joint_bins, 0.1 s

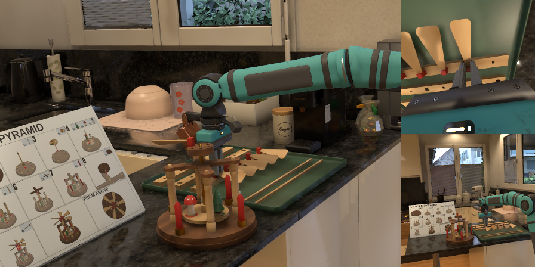R joints -2 10 88 0 81 10, 763 30 954, 0 0 -100, 13 99 0, 11. Camera 111 1480 1469, 42 -87 -25, -91 -41 -8

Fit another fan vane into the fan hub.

128 128 123 128 133 128 20
